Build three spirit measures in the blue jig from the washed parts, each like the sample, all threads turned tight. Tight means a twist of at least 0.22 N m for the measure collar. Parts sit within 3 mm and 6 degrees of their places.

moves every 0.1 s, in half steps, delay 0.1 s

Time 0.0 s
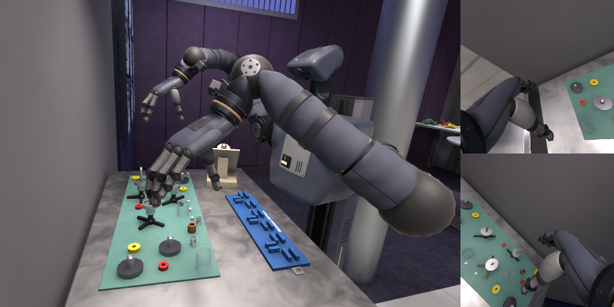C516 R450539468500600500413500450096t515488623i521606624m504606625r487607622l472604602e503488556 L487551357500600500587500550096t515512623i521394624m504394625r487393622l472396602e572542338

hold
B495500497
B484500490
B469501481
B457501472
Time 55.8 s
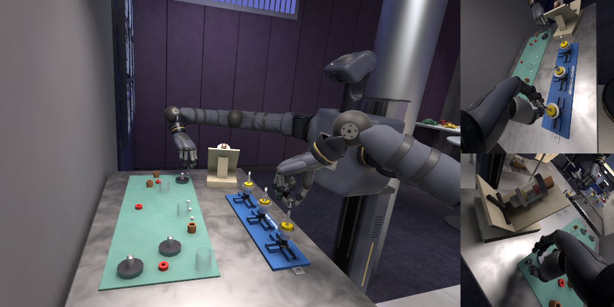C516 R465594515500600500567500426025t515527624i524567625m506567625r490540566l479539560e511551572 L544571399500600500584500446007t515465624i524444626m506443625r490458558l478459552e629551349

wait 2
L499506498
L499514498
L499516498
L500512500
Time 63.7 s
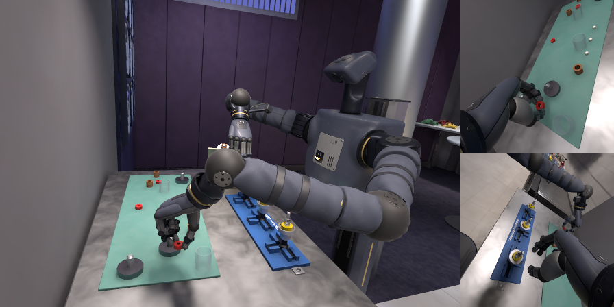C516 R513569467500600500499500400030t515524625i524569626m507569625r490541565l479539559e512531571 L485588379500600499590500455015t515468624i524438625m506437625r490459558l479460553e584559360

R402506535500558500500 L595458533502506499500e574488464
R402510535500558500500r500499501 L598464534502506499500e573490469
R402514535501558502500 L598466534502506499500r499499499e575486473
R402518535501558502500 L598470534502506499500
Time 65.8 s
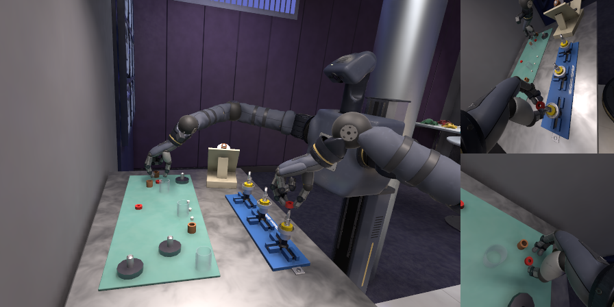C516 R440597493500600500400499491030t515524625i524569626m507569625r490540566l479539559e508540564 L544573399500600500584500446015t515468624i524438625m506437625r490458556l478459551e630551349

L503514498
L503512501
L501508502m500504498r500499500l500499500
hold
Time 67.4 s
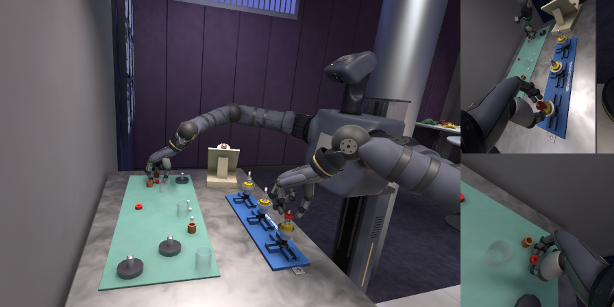C516 R440603493500600500400500491016t515531624i523562625m506563624r490540564l479539558e507543563 L545577398500600500584500446033t515477624i524429625m507428625r490458558l478459552e631552350

R500500500t500507498m500497499r500500497l501500497 L479472492l500501502
R502486499r500500497l500500498e500484496 L456490482r500500502l500500502
R507466496500498500500i500497499r500500497l500500498 L434506473t500501500e448512499
R526450482500490500500r500501497l500500498 L421518467r500500502l501500502e438510503
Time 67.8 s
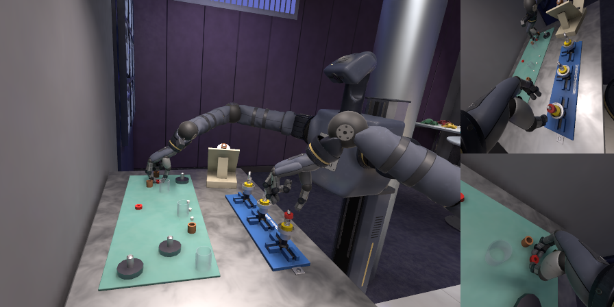C516 R440601492500600500400500491015t515532623i523561625m506563625r490540561l479539554e508540563 L537572395500600500584500446043t515482624i524424625m507424625r490459562l478460556e622554349

R548444468500482500500l500501498 L411526463r500500502e431514507
R567448456502476499500r500501498 L409532462r500500502l500500502e429520511
R576454448501472497500 L408536460r500500502l500500502e431520514
R583462444499470498500 L409540459e433520518
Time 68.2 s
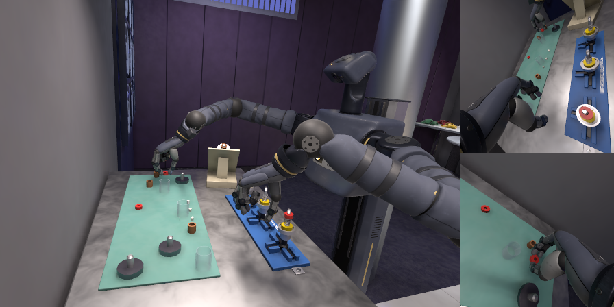C516 R452589485500600500403500476015t515532623i524561625m506563625r490541558l479540552e509534565 L518578387500600500584500446043t515483624i524424625m507424625r490459564l478460558e606557352

R585466443500470500500r500501499l500501499 L413538462r500501501e433512520
R586470445500470500500 L424538467r500501501
R587472442499468498500 L437536473
R587474442499468498500t501505499r499501499l500501499 L458530481
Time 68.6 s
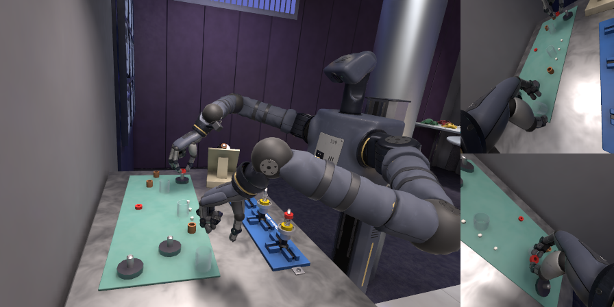C516 R471582472500600500411500455015t515532623i524561625m506563625r490542557l478541551e509530563 L500587379501600500584500446043t515483624i524424625m507424625r490460566l478461559e592560356

R588476444500468500500 L477520489
R589478443500468500500 L491510496
R587478442499470498500
R587482442501468497500
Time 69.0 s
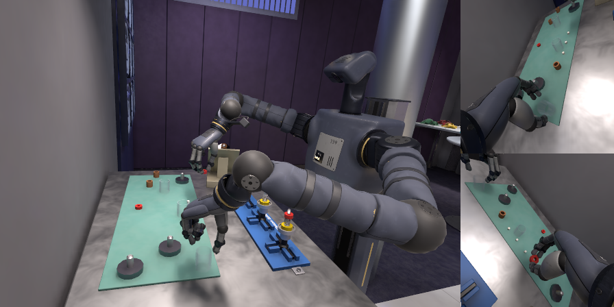C516 R491577459499600500425500434015t516532624i524561625m506562624r490542556l478542551e508528556 L495590377500600500584500446043t515483624i524424625m507424625r490460566l478460559e590561358

R587482442500468500500e497480453
R589484443500468500500e498478452
R589486443499468498500e498486447 L502500499
R588488441499468498500e499488442
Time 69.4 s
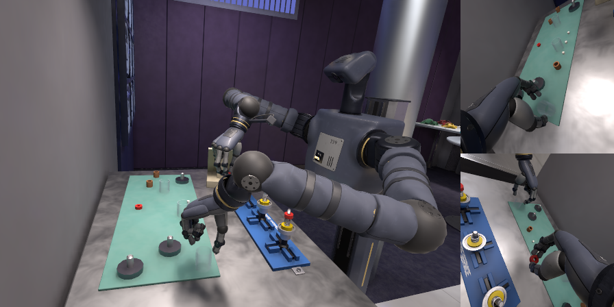C516 R508574448499600500441500419015t516532624i524561625m506562624r490542556l478542551e507524547 L495590377500600500584500446043t515483624i524424625m507424625r490460566l478460559e590561358

R587488442500470500500
R577492450500472500500
R565498457499476498500
R545504470499484498500
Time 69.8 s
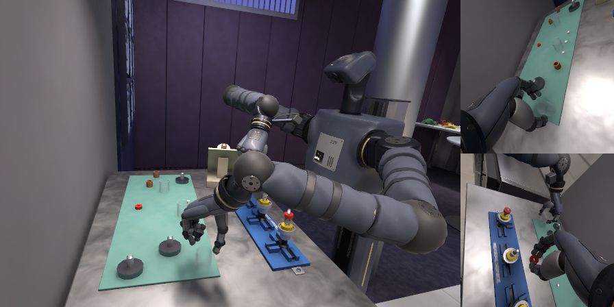C516 R529571434500600500463500407015t516532624i524561625m506562624r490542556l478542551e508522531 L495591377500600500584500446043t515483624i524424625m507424625r490460566l478460559e590561357

R527506483499490498500
R512504493
hold
hold
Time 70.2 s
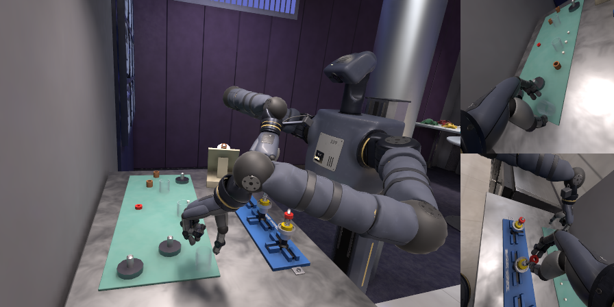C516 R534572430500600500469500405015t516532624i524561625m506562624r490542556l478542551e508523528 L495590377500600500584500446043t515483624i524424625m507424625r490460566l478460559e590561357

hold
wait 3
R502506503
R503514505
R502516503
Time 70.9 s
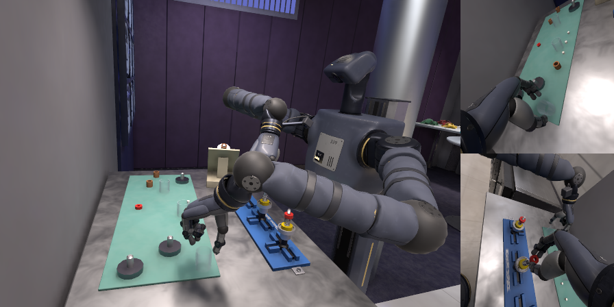C516 R534573431501600500469500405015t516532624i524561625m506562624r490542556l478542551e508523528 L495590377500600500584500446043t515483624i524424625m507424625r490460566l478460559e590561357

R501512502
R500506500
R500502500
hold
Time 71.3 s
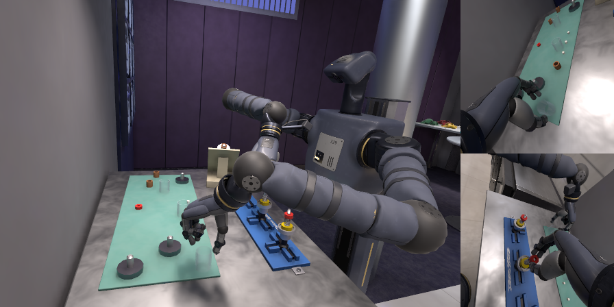C516 R534576431501600500469500405015t516532624i524561625m506562624r490542556l478542551e507524528 L495590377500600500584500446043t515483624i524424625m507424625r490460566l478460559e590561357

hold
R500510500t501510497i499496499m500494498r500501500 L498516501
R500518500t501508498i499497499m500496498 L497530499t500496500i500504500m500503500
R500516500t500502500i500499500m500499500r500500499 L499532498t500495500m500504500
R500512500t500499500i500501500m500501500r500499500 L500526500t500495500i500504500
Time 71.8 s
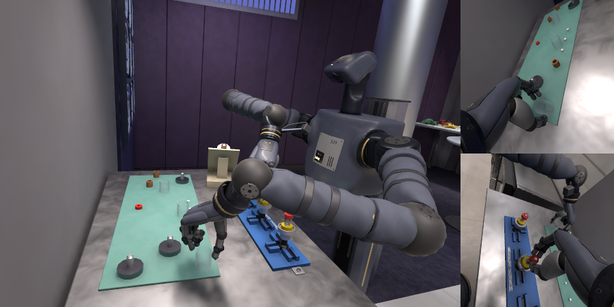C516 R534578431501600500469500405014t516532624i523561625m506562624r490543556l478542551e507526528 L494595377500600500584500446040t515481624i524426625m506426625r490460566l478460559e590563358

Rt500498500i500502500m500503500 L500514500t500496500i500504500m500504500
R501502502t500497500i500504500m500504500 L500504500t500496500i500504500m500504500
Ri500503500 Lt500496500i500504500
R500496500t500496500i500504500m500503500r500499502l500499502 Lt500500499i500499500m500499500
